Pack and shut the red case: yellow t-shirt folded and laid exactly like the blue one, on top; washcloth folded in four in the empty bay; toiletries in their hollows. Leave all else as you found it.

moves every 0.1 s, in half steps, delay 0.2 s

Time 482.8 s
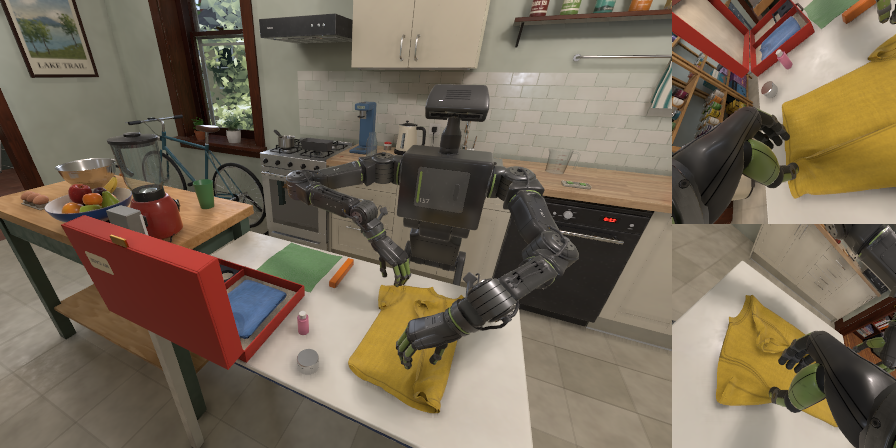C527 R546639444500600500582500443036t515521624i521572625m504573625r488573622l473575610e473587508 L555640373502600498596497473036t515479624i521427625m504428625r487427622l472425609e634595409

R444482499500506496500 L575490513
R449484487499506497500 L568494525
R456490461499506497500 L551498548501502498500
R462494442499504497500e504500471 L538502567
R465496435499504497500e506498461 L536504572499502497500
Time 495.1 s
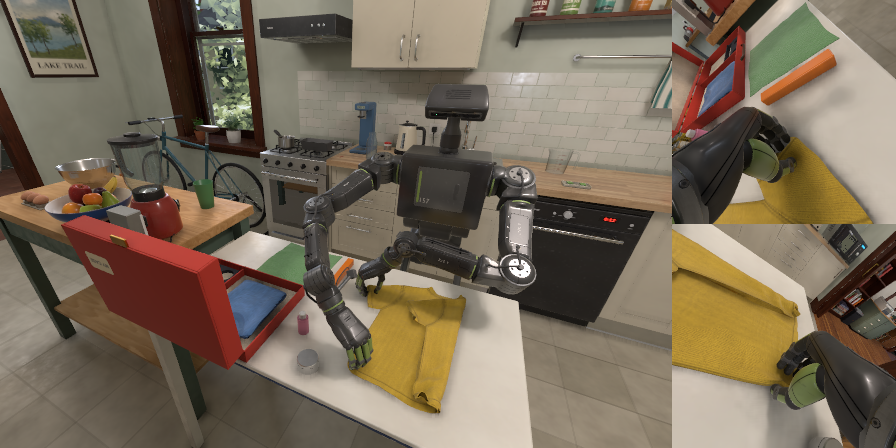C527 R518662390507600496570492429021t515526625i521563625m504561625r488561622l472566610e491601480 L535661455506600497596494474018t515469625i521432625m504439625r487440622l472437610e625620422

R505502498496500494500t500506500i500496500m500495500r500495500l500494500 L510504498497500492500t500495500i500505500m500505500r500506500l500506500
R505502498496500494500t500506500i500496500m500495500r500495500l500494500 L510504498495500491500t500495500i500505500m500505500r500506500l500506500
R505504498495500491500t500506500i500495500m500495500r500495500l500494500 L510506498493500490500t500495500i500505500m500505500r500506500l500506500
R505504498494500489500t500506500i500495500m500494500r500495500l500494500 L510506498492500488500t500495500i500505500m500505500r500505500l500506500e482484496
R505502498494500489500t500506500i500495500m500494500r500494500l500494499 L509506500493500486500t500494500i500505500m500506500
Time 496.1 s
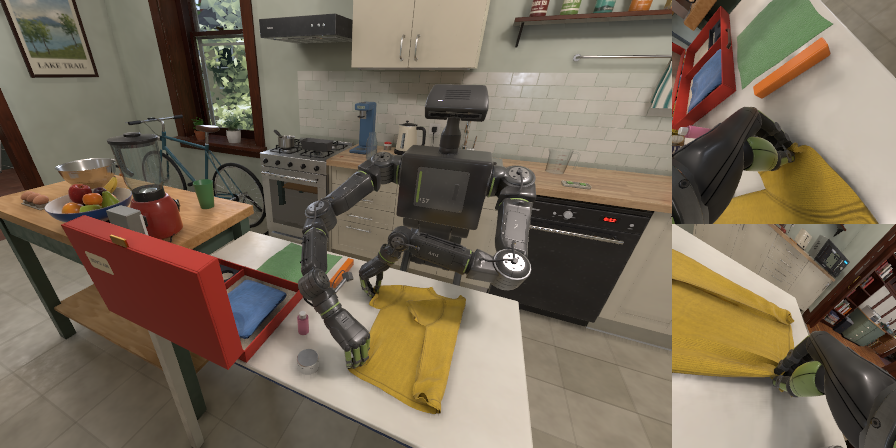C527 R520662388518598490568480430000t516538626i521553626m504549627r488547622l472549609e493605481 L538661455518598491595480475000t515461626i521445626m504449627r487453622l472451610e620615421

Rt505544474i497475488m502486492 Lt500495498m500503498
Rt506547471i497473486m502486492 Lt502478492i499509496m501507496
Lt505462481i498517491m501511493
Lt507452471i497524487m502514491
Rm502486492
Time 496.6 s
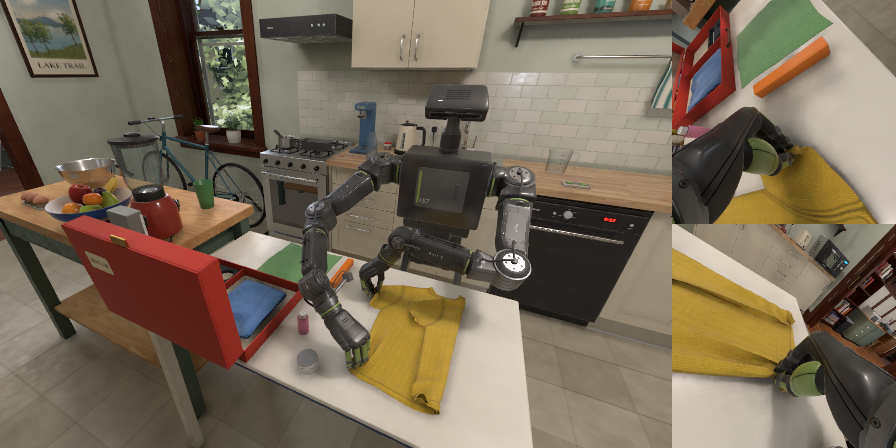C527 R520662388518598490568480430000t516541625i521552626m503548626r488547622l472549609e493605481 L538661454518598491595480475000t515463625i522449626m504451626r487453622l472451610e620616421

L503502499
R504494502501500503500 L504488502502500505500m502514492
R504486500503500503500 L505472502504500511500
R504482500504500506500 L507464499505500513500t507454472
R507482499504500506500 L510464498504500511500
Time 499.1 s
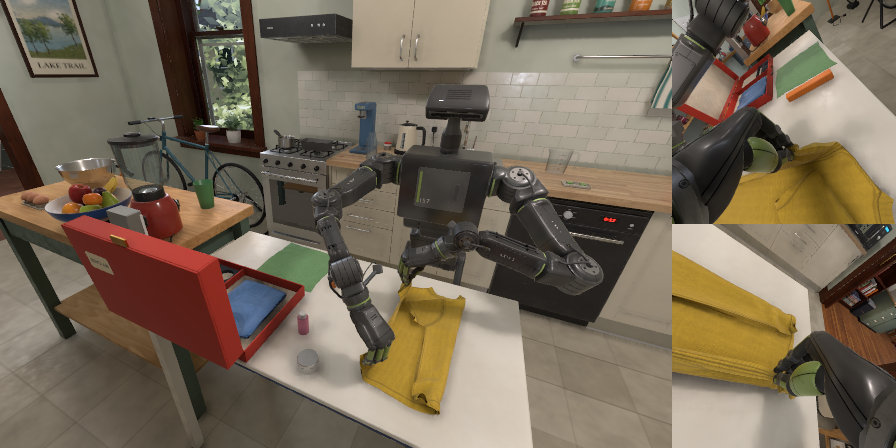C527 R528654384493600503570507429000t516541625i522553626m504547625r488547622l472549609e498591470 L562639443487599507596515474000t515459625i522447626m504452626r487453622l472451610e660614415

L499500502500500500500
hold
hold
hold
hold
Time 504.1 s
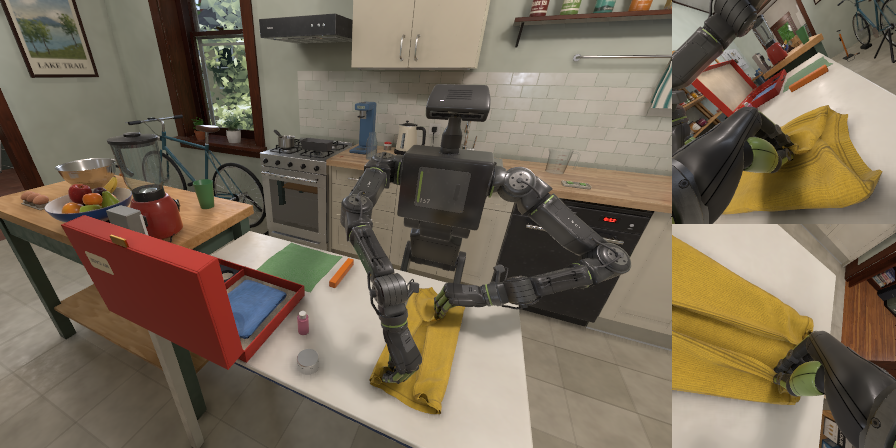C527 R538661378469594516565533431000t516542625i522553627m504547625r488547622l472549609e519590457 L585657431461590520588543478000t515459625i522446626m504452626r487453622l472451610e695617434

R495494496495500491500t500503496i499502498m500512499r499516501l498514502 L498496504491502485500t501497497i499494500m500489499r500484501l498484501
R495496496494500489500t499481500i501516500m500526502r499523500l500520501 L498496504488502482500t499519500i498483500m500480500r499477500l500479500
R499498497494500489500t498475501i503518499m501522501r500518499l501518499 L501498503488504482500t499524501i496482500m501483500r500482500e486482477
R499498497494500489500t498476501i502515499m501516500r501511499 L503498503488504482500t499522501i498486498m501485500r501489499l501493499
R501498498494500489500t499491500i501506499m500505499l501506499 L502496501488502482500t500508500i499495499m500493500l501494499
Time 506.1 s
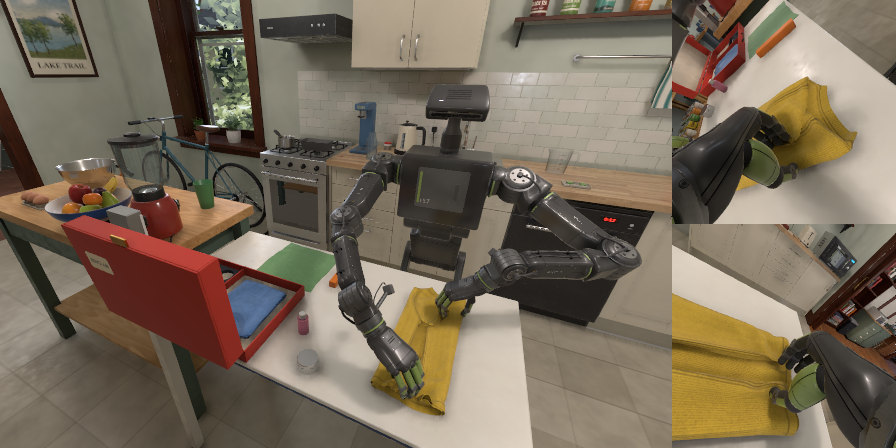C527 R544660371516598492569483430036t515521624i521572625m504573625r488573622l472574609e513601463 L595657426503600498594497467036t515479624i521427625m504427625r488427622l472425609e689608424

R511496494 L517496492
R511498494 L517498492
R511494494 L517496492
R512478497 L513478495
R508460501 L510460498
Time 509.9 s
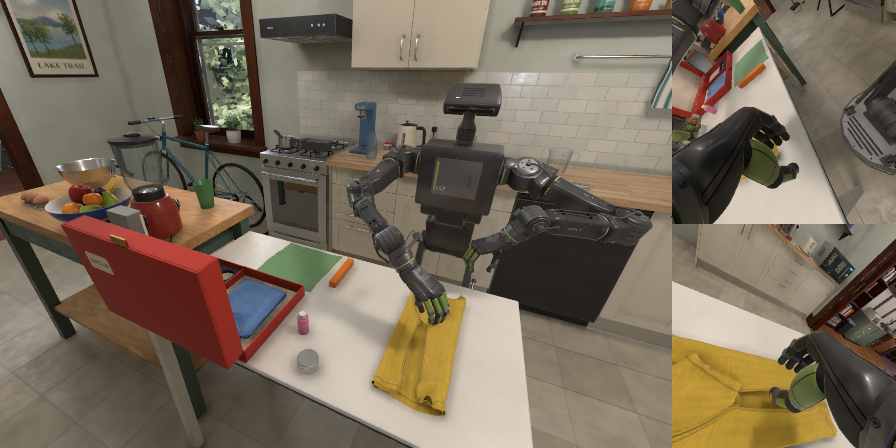C527 R567642408515598491566483427036t515521624i521572625m504573625r488573622l472574609e526593501 L624639459503600498593496463036t515479624i521428625m504427625r488427622l472425609e718597452

hold
R497496521501508503500t500495500i500505500m500505500r500505500l500505500 L495500496499488502500t500505500i500495500m500495500r500495500l500495500
R493496541500514504500 L492500488498476505500
R490496548500518504500 L489500486497472507500
R492498549501518503500 L489502486498474505500
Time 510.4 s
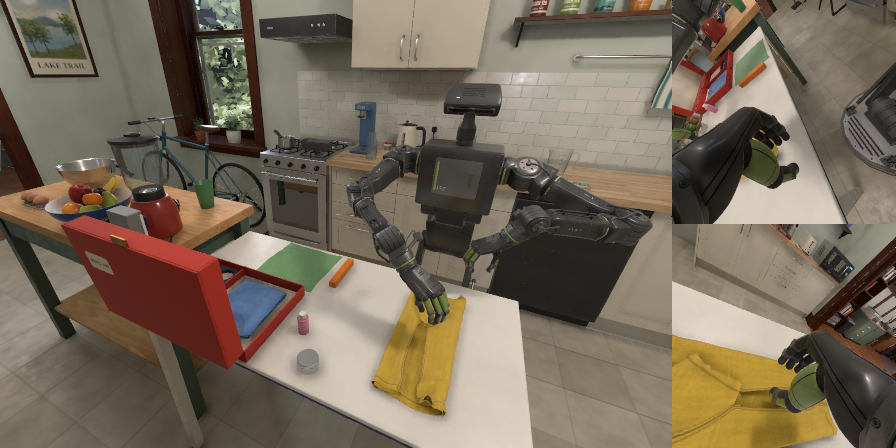C527 R567642409514599491564484425038t515520624i521573625m504574625r488574622l472576609e524592502 L624640459503600498594497466038t515480624i521426625m504426625r488426622l472424609e719598453

R494500548503516503500 L489504484498474505500
R493500545503516503500 L490502483497472507500
R493498545503518503500 L489502484499472508500
R494498548501518503500e474472530 L489502486499472506500
R494498548503518503500e476476529 L489502486498472505500
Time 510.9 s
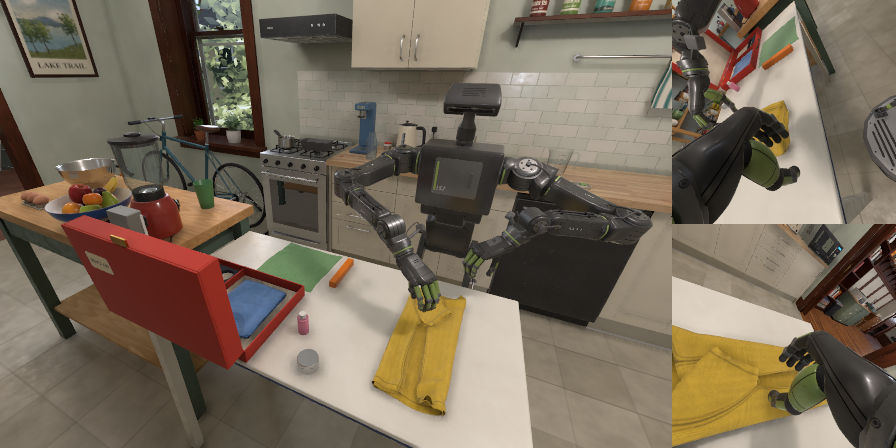C527 R564642421508599490552487416046t515516624i522577625m504577625r487578622l472579609e513586512 L621641454497600496600502491046t515484624i521423625m504422625r488423622l472420609e721598455

R493500545503518503500 L489502486498474505500
R503506549501518503500 L484506486496476505500
R512510553498518504500 L478508490496478505500
R517516556498518504500 L475510493497478503500
R517514556498518504500 L475510491497478503500
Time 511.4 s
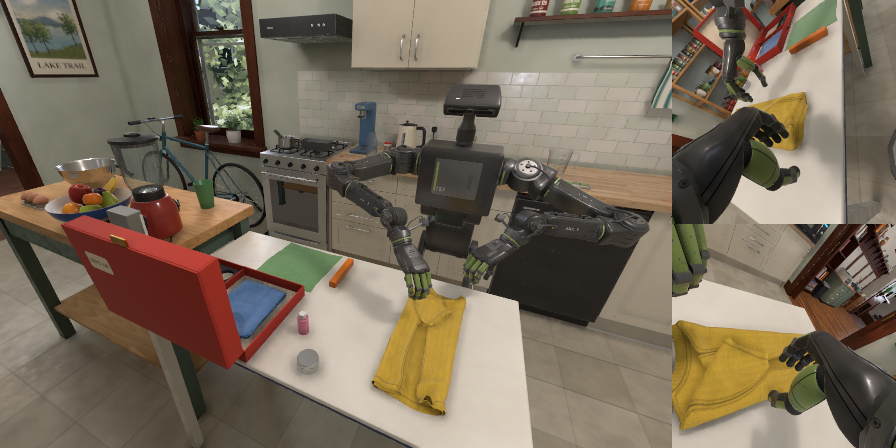C527 R563642432504599490539490408046t515516624i522577625m504577625r487578622l472579609e507582520 L618642449494600494599507514046t515484624i521423625m504422625r488423622l472420609e720602455

R517512556496518505500 L477510492497478503500e474522495
R518514554496518505500 L477512492497478503500
R518514554497518503500 L477512492497478503500
R515516555498518504500 L477512492497478503500
R515514555498518505500 L475508491497480503500
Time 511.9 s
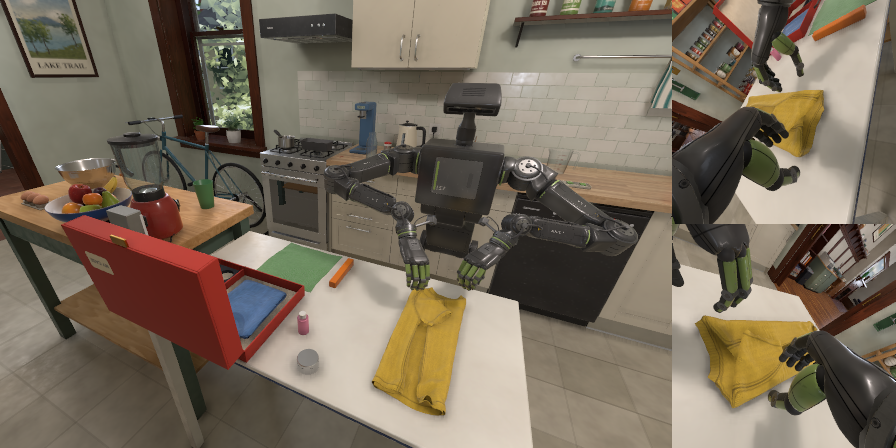C527 R567646447497599486522487403046t515516624i522577625m504577625r488578622l472579609e504588526 L611645446492599489593511536046t515484624i521423625m504422625r488423622l472420609e713609453

R517512551498518505500 L477510492497480503500
R512506532e504512495
R504502511500502500500e502498496 L497500501499496502500
R499500502500500500500
hold
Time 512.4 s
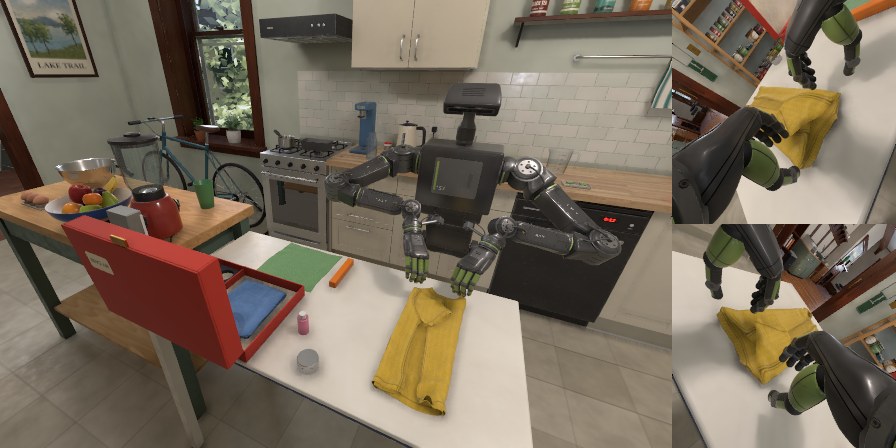C527 R571650460492598484507485401046t515516624i522577625m504577625r488578622l472579609e505596527 L605649443492599485585514551046t515484624i521423625m504422625r488423622l472420609e705616453

hold
L499498502
hold
R503498499
hold
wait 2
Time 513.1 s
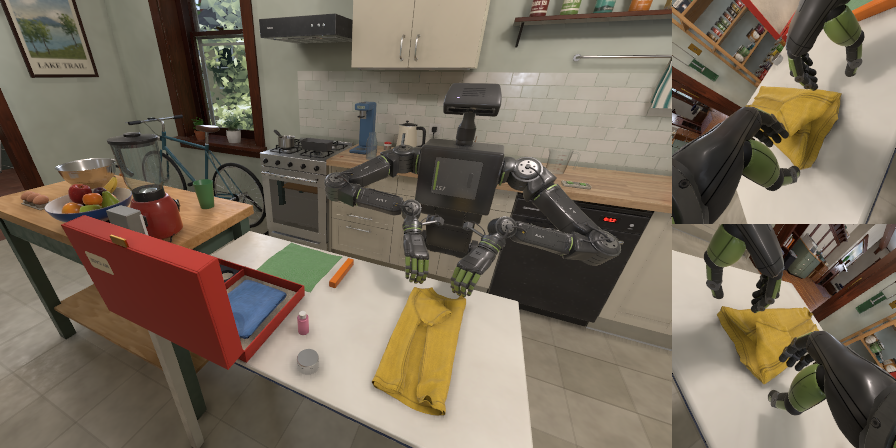C527 R571650460492598485507485401046t515516624i522577625m504577625r488578622l472579609e505595527 L605649443492599485584515552046t515484624i521423625m504422625r488423622l472420609e705617453

R501516498501500498500 L503516497501500498500
R501534494503500497500 L506534492503500497500
R501542492 L507542490
R501538492503500499500 L504540491503500499500
R503528497503500499500 L503528497
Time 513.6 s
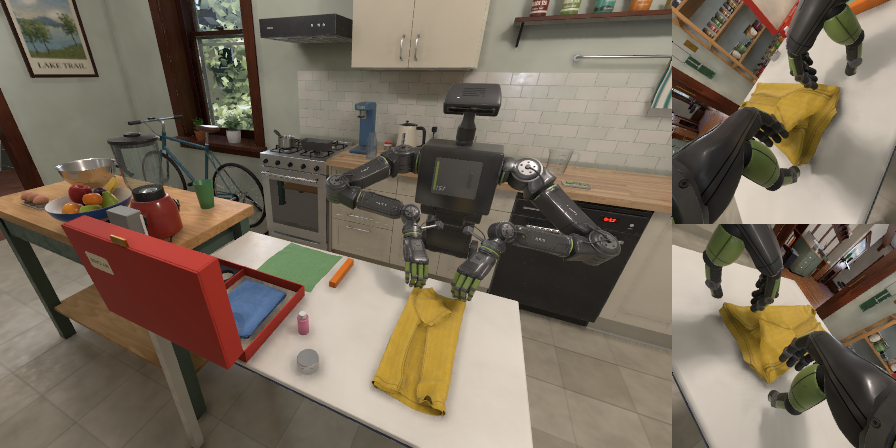C527 R571655458493599486507487401046t515516624i522577625m504577625r488578622l472579609e506597527 L606654442493599487585513552046t515484624i521423625m504422625r488423622l472420609e706617454

R502516501 L502518501
R499512502 L501512503
R499510502 L499510502
R499506502 L499506502
hold
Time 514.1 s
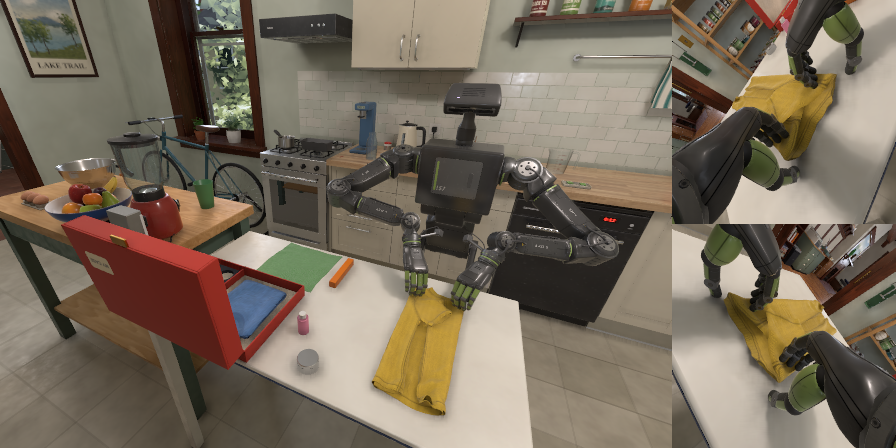C527 R572661458493599488507488401046t515516624i522577625m504577625r488578622l472579609e507601526 L607660441493599487585512552046t515484624i521423625m504422625r488423622l472420609e707619456

hold
R500504500t501500501
Rt501505501i499495500m500495500r500495500l500494500 Lt500494500i500505500m500505500r500505500l500505500
hold
R498504499i500495500m500495500r500495500l500494500 L498502499500500500500i500505500m500505500r500505500l500505500
R500506496t501506500i500496500m500495500r500495500l500494500 L496502498t501496500i500505500m500505500r500505500l500505500
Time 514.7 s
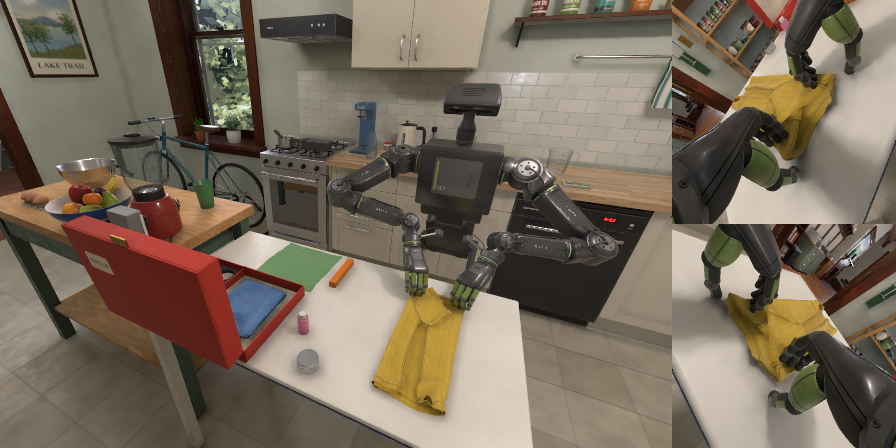C527 R572661458494599488507488401045t514516624i521576625m504576625r488577622l472578609e508602526 L607660441494599488585512552045t515484624i521424625m504423625r488424622l472421609e707619456

R501506494497500501500t501507499i500496500m500495500r500495500l500494500 L495502498497500501500t501496500i500505500m500505500r500505500l500505500
R500506496495500502500i500496500m500495500r500495500l501495500 L495502498497500503500i500505500m500506500r500505500l500505500
R498504495492500503500t501506500i500496500m500495500r500495500l501495500 L495502498497500503500t500496500i500505500m500506500r500505500l500505500
R498504495t501505500i500496500m500495500r500495500l500495500e503502497 L495502498495500502500i500505500m500506500r500505500l500505500
R501504494495500502500i500496500m500495500r500495500l500495500e504502495 L494502499494500504500t500496500i500506500m500506500r500505500l500505500
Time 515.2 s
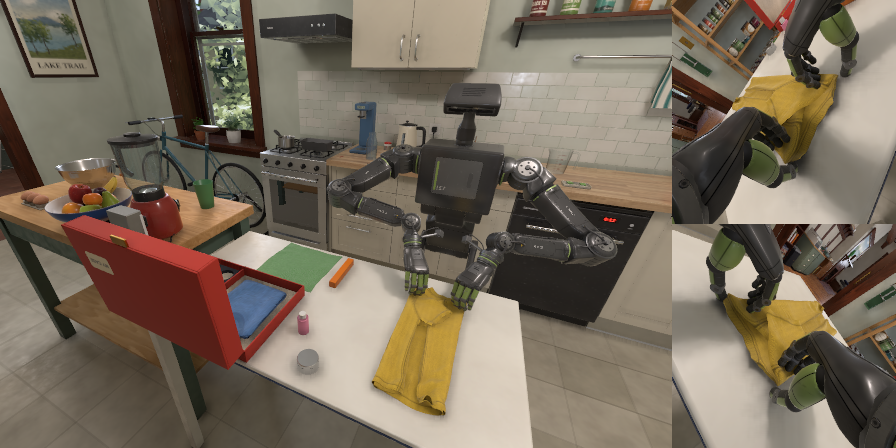C527 R572661457493599487507487401031t514522624i521569625m504568625r488568622l472568609e508602526 L606660441493599486585513552031t515478624i521432625m504432626r488432622l472430609e706620456

R501506494492502503500t501505500i500496500m500495500r500495500l500495500e505510498 L494502499494500504500t501496500i500506500m500506500r500505500l501505500
R500506496491502505500t501505500i500496500m500495500r500495500l500495500 L495504498492500503500t501495501i500506500m500506500r500505500l501506500
R499506497491500505500t501505500i500496500m500495500r500495500l500495500 L495504498491500505500t501495500i500506499m500506499r500505500l500505500
R500506496489500504500t501505500i500495500m500495500r500495500l500495500 L496504500490500507500t501495500i500506500m500506500r500505500l500505500
R500506496487500505500t501505500i500495500m500495500r500495500l500495500 L496504498488500508500t501494500i500505500m500506500r500505500l500505500
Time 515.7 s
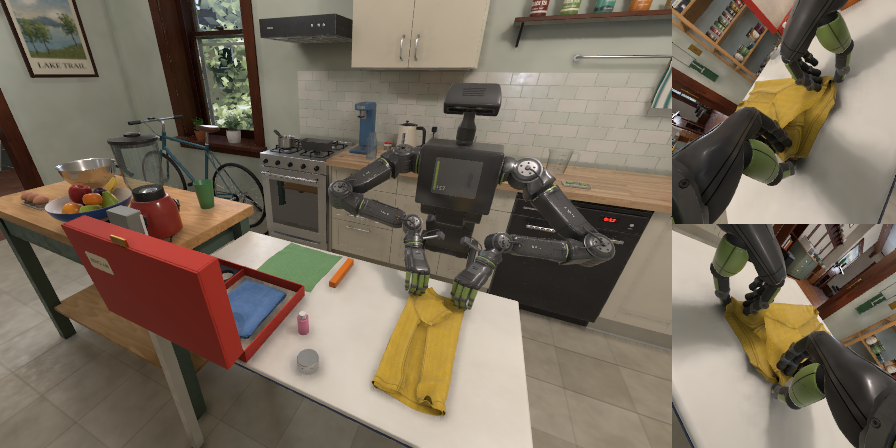C527 R572661455490598481507482402018t514528624i521562625m504560625r488560622l472560609e509603525 L604660440491598481584518551017t514473624i521441626m504441626r488440622l473438609e706621457

R500506496485500509500t501504500i500495500m500495500r500494500l500495500 L496504498486500507500t501495500i500505500m500505500r500505500l500505500
R501506498483500510500t500504500i500495500m500494500r500494500l500495500 L496504500481500509500t501495500i500506499m500506499r500506500l500505500e506514516
R501506498481502509500t500504501i500495500m500494500r500494500l500495500 L496506500480500511500t500495500i500506499m500505499r500506500l500506500
R500508496486502507500i500494500m500494500r500495500 L496506500488500508500t500494500i500506498r500505500
R498508495t501505500i500494499m500495499 L496508498t501490497i499507498m501504498
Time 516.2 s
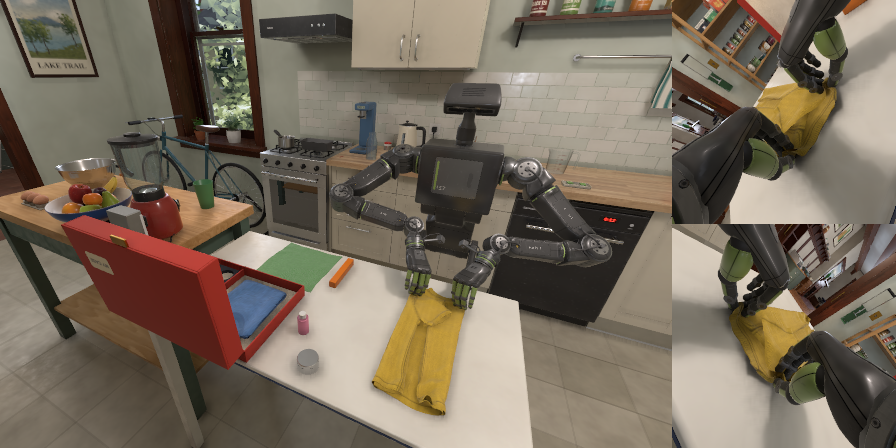C527 R572661453485594471509472404005t515535624i521556626m504554626r487553622l472553609e510607526 L603660439485595471583528548003t515466624i521447626m504449626r488447622l472446609e707624460

Rt501503499i500494498m500496498 Lt504473488i498516493m501510495
Rt503520493i499488495m501491495 Lt507459477i497525488m502514492
Rt505536483i498480491m501486492 Lt508455473i497527485m502516491
Rt508546472i497473486m502482490 Lt508456474i497527486
Lm503515492
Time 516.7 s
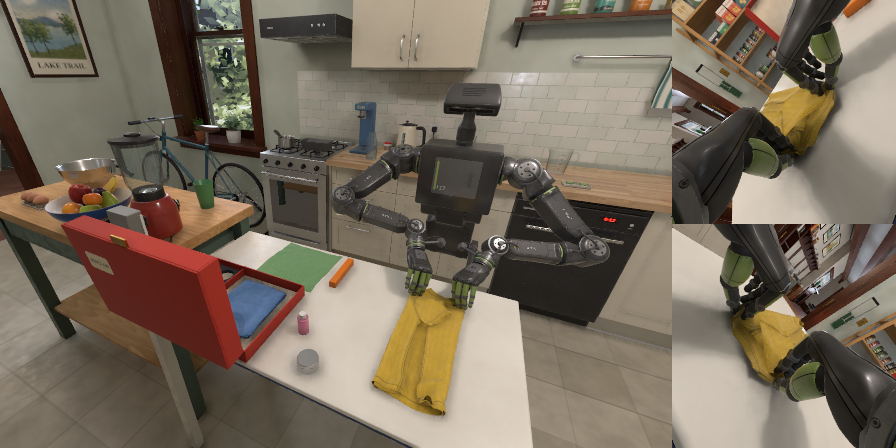C527 R573661453481591463510465407000t514537625i521552626m504552628r487547622l472549609e511609526 L602660439481591464582535546000t513463624i521449626m502451626r488453622l472451609e708626462

hold
R498506499t507543474m502483490
Li496528485
hold
R498502499t507543474i497471486 L499502497501498498500
R498488499506500496500 L500488496506498496500
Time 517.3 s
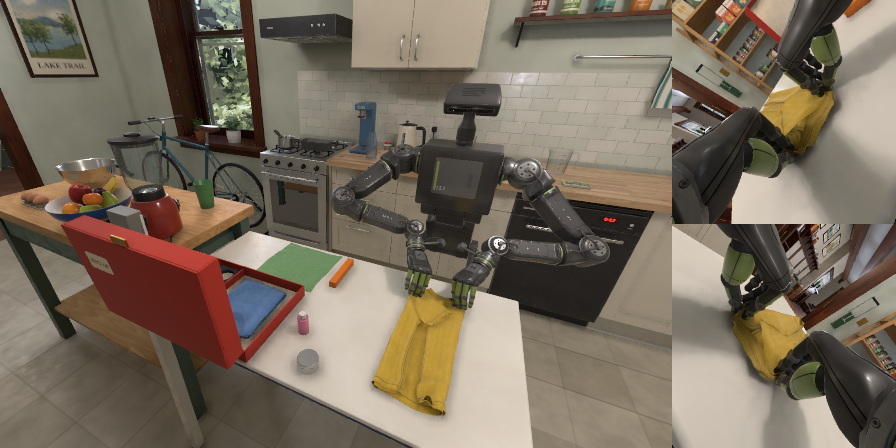C527 R572662452481591463510465407000t514541624i521553626m503551627r487547622l472549609e511609526 L602660439481591464582535546000t514462624i522449626m503451626r488453622l472451609e708626462

R496472498511500494500t507543473e491468492 L499470493509500495500
R495460496511500496500t507541475i497473486m502483490e490462489 L499458493509500495500t507459477i496526487m502514492
R497454497508500497500t505535482i497477489m501486492e491464490 L498454495509500495500t505465482i497522489m502512493
R497456497506500496500t504527488i498481492m501488493e491466492 L496454494508500497500t504473488i497518492m501510494
R495456491506500496500t503522491i498484493m500489494 L493456490506500496500t503477492i498515494m501509496
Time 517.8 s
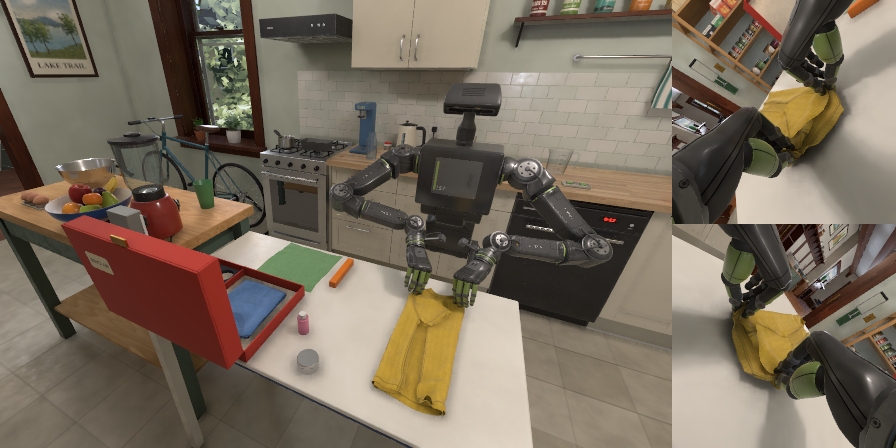C527 R572657451484594469509470405000t514541624i521552626m503551628r487547622l472549609e510604525 L602656437484594469582530548000t514462624i522449626m503451626r488453622l472451609e706623458

R492458488506498496500 L492458488506500496500t504477491m502508496
R491456485506498496500 L489458484506500496500
R490458483506500496500 L490460483506500496500
R489460480508500497500i495485494 L488460482506500496500
R489464480508500497500 L487462479506500496500
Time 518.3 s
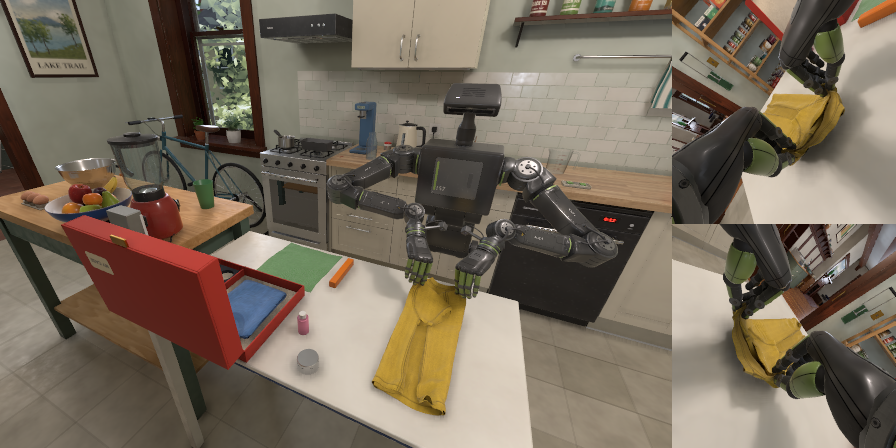C527 R570646449487596475508476403000t516541624i525552626m502550627r487547622l472549609e508595523 L600645434488596475583524550000t515463625i525450626m503452626r488453622l472451609e702617452

R488464477506500496500 L486464477508500497500
R485464474506500496500 L485466474507500499500
R485466474505500498500 L486466472505500498500
R486468472505500498500e502470490 L484468471506500496500
R485470469506500496500 L482470470506500496500
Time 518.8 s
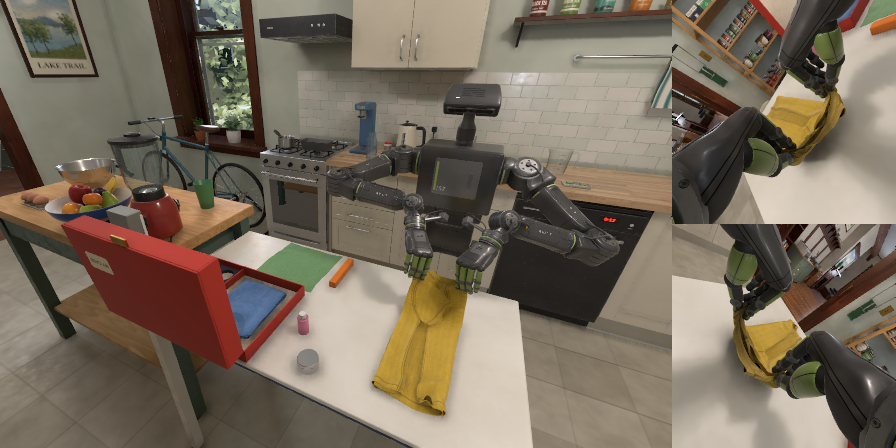C527 R567637442491598482507482402000t516541624i525552626m502549627r487547622l472549609e507588521 L597635428490598482584518551000t515463625i525450626m502452626r488453622l472451609e696612446

R481472468506500496500 L481472468506500496500
R481474468506500496500 L482476466506500496500
R480476465506500496500 L483476464505500498500
R482480466505500498500 L481480468505500498500
R489486480503500499500 L489486480
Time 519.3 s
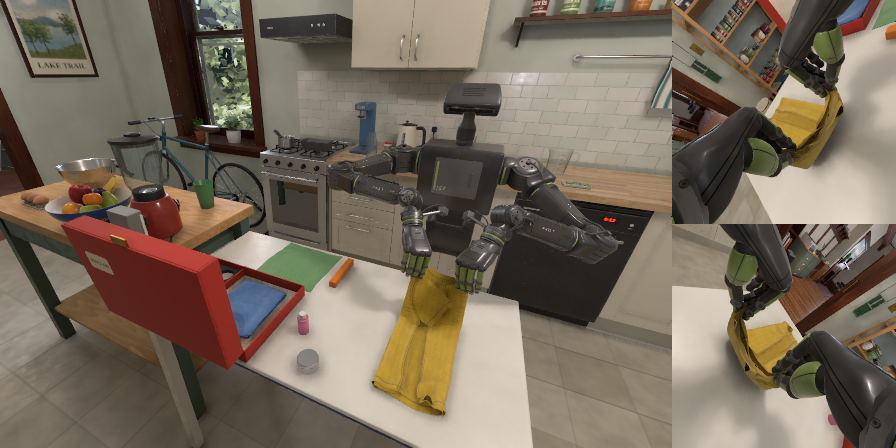C527 R562629434494599488507488401000t516541624i525552626m502549627r487547622l472549609e508581518 L592628419494599488585511552000t515463625i525450626m502452626r488453622l472451609e688607442

hold
hold
R501498503
hold
hold
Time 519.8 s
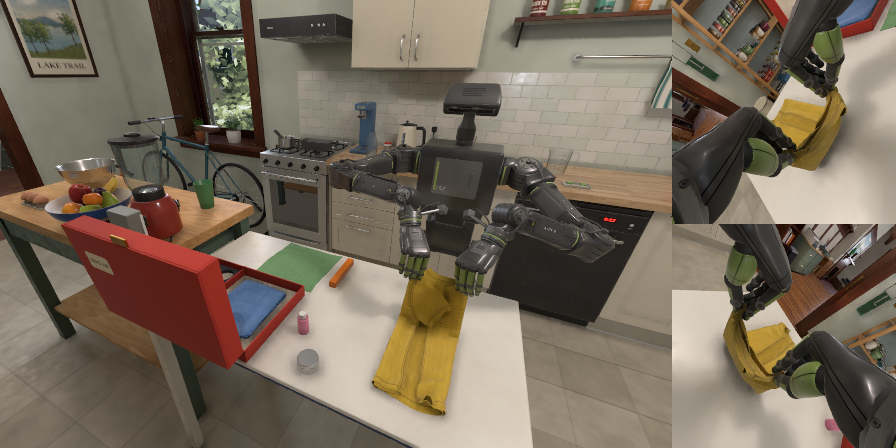C527 R560627429495599490507491401000t516541624i525552626m502549627r487547622l472549609e510579516 L590625415495599491585509552000t515463625i525450626m502452626r488453622l472451609e684605440

L500500500
R499500502 L502500501
hold
hold
R501498503
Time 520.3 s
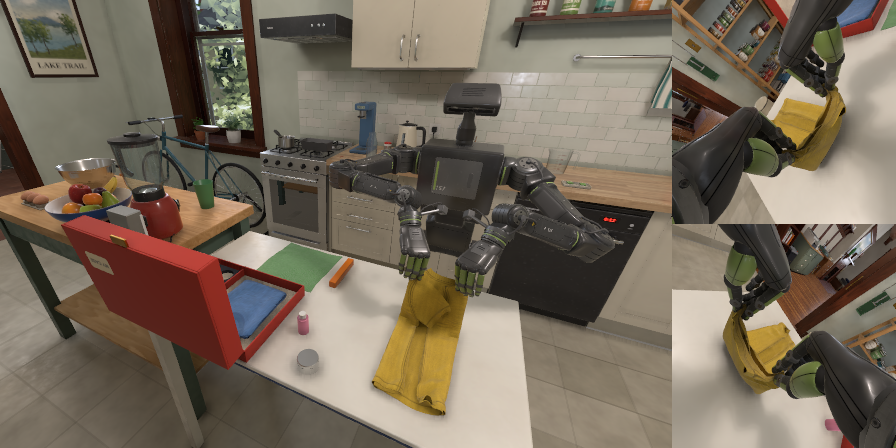C527 R560627429495599490507491401000t516541624i525552626m502549627r487547622l472549609e510580516 L590626414495599490585509552000t515463625i525450626m502452626r488453622l472451609e685605440

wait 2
B503500500
B512500500
B524500500
L496502494 B535499500
B543499500
